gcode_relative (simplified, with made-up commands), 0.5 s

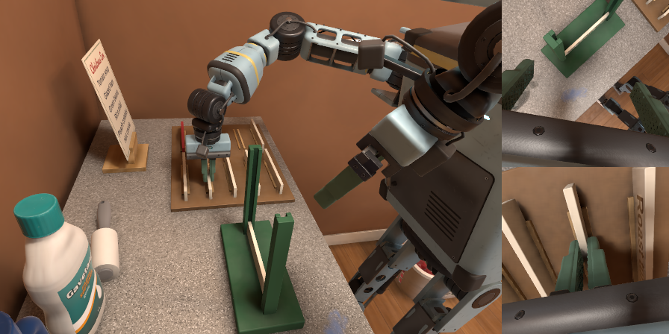R 538 -243 43, -1 -1 -100, 100 -1 -1, 7. L 394 166 325, 27 -39 -88, -82 -58 1, 110. Base. Camera 604 456 550, -21 -80 -56, -98 21 7

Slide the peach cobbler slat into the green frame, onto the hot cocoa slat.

T1 G91 G1 X-0.8 Y0.7 Z21.3 A0.0 B0.0 C0.0 S0.0
